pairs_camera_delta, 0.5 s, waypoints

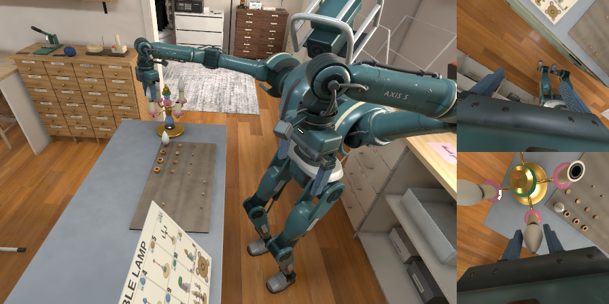R -352 -256 1152, -6 79 62, 74 45 -51, 42. L 150 39 548, -6 78 62, -40 -58 71, 110. Base. Camera 763, 5 -78 -62

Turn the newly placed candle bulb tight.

R: position x=+0 y=+0 z=+0 rotation rx=+2.6 ry=-42.7 rz=-33.2 | L: position x=+0 y=+0 z=+0 | base forward=+0 left=+0 turn_left=+0.0
